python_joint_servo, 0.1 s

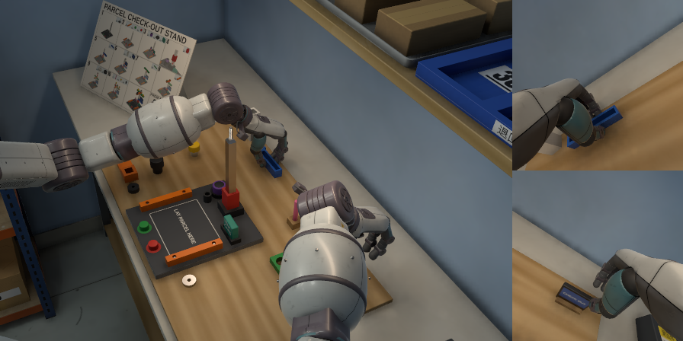R joints 97 34 -80 92 41 -70 63, 864 -75 122, 8 0 -100, 100 1 8, 27, tips 22 34 153, 30 81 154, 6 82 154. L joints 60 35 -20 82 33 -69 13, 878 386 36, 5 0 -100, -100 -1 -5, 18, tips 21 -39 153, 30 -77 154, 6 -78 154. Torso joints 481. Base. Camera 268 -699 1057, 35 67 -65, 90 -44 3
right.servo_j([1.695, 0.590, -1.395, 1.610, 0.716, -1.225, 1.094])
right.gripper.move(0.027)
right.move_thumb(0.022, 0.034, 0.153)
right.move_index(0.030, 0.081, 0.154)
right.move_middle(0.006, 0.082, 0.154)
left.servo_j([1.046, 0.606, -0.353, 1.433, 0.578, -1.210, 0.224])
left.gripper.move(0.018)
left.move_thumb(0.021, -0.039, 0.153)
left.move_index(0.030, -0.077, 0.154)
left.move_middle(0.006, -0.078, 0.154)
torso.move(0.481)
base.move(0.000, 0.000, 0.000)

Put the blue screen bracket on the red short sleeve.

right.servo_j([1.693, 0.590, -1.395, 1.611, 0.713, -1.224, 1.095])
right.move_thumb(0.021, 0.034, 0.153)
left.servo_j([1.056, 0.609, -0.351, 1.443, 0.582, -1.228, 0.226])
left.gripper.move(0.003)
left.move_thumb(0.023, -0.063, 0.145)
left.move_index(0.029, -0.062, 0.149)
left.move_middle(0.007, -0.069, 0.151)
